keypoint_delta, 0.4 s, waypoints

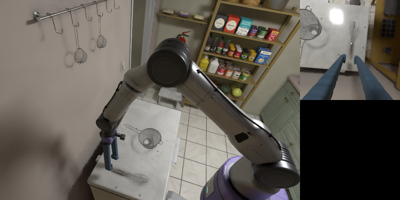R -134 1001 506, 1 100 0, -31 0 -95, 48. Camera 1112, 8 66 75, 99 -12 0

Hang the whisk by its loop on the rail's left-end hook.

R539512487499501500500501499
